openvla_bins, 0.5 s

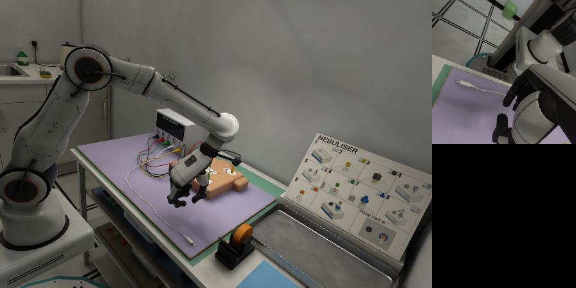R -95 208 868, -5 86 50, -89 19 -42, 7, tips 24 46 155, 25 87 156, 8 61 105, -14 57 94, -31 56 84. Base. Camera 1424, 16 -90 -39

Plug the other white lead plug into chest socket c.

137 163 90 79 82 106 13 128 128 128 128 128 128 128 128 128 128 128 128 128 128 128 128 128 128
